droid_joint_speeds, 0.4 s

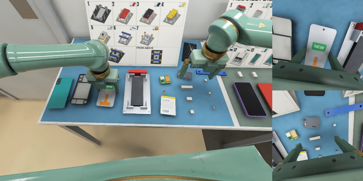R joints 93 61 -97 115 -127 96 -147, 437 -286 903, 0 0 -100, -13 -99 0, 110. L joints 86 26 -99 101 104 -93 94, 447 86 841, -1 0 -100, -20 -98 0, 72. Torso joints 304. Base. Camera 146 -7 1324, 51 -5 -86, -11 -99 0

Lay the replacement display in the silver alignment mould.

[0.00, 0.00, 0.00, 0.00, 0.00, 0.00, 0.00, 0.00, 0.07, 0.01, 0.01, 0.03, 0.08, -0.04, 0.02, 0.39, 0.000, 0.000, 0.000, 0.000]
